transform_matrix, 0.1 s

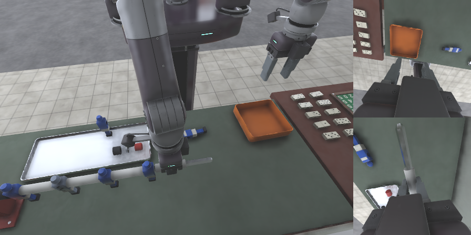R 533 -119 929, 0 0 -100, 100 0 0, 23. L 351 234 1054, 1 0 -100, 0 -100 0, 56. Base. Camera 733 -126 1390, -62 9 -78, 16 99 -2
right matrix: -0.001 1.000 0.005 0.533 1.000 0.001 0.001 -0.119 0.001 0.005 -1.000 0.929; gripper: 0.023
left matrix: 1.000 -0.001 0.006 0.351 -0.001 -1.000 0.001 0.234 0.006 -0.001 -1.000 1.054; gripper: 0.056
base: 0.000 0.000 0.000

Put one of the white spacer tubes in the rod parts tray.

right matrix: -0.001 1.000 0.007 0.533 1.000 0.001 0.000 -0.089 0.000 0.007 -1.000 0.929; gripper: 0.017
left matrix: 1.000 -0.001 0.007 0.351 -0.001 -1.000 0.001 0.235 0.007 -0.001 -1.000 1.054
